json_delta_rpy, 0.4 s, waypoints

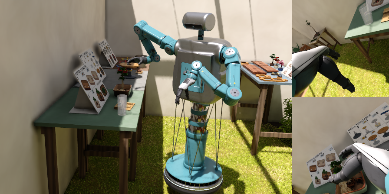R 215 -490 237, 92 34 -18, 34 -94 -1, 77, tips 15 1 124, 21 92 126, 4 93 125. L 395 108 121, 0 0 -100, -100 0 0, 96, tips 15 12 123, 21 -106 124, 4 -106 125. Base. Camera 1854 1084 678, -72 -63 -30, -67 74 4

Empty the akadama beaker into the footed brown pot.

{"right": {"position": {"x": 0.4, "y": 0.8, "z": -0.6}, "rotation": {"roll": 0.3, "pitch": 0.0, "yaw": -0.3}, "grip": 0.81, "thumb": {"thumb_x": 0.1, "thumb_y": 0.1, "thumb_z": 0.0}, "index": {"index_x": -0.1, "index_y": 0.9, "index_z": -0.1}, "middle": {"middle_x": 0.0, "middle_y": 0.2, "middle_z": 0.0}}, "left": {"position": {"x": -0.1, "y": 0.6, "z": -0.6}, "rotation": {"roll": 0.0, "pitch": -0.1, "yaw": 0.0}}, "base": {"forward": -62.8, "left": -76.2, "turn_left": 4.5}}
